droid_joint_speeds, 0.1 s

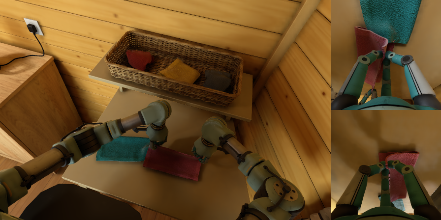R joints 78 43 -95 87 108 -91 -77, 538 -273 65, 1 0 -100, -86 50 -1, 0, tips 0 -6 147, 8 6 148, -6 1 146. L joints 59 -7 -55 63 96 -135 -27, 528 -64 71, -5 0 -100, 67 74 -4, 0, tips 0 6 147, 8 -8 149, -5 -1 146. Torso joints 348. Base. Camera 118 -174 874, 60 13 -79, 29 -95 7

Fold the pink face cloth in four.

[-0.02, -0.02, 0.01, -0.06, -0.01, 0.01, -0.04, 0.62, 0.000, 0.000, 0.000, 0.000, 0.000, 0.000, 0.000, 0.000, 0.000, 0.01, -0.02, 0.02, -0.07, -0.05, 0.04, -0.07, 0.62, 0.000, 0.000, 0.000, 0.000, 0.000, 0.000, 0.000, 0.000, 0.000, 0.000, 0.000, 0.000, 0.00]
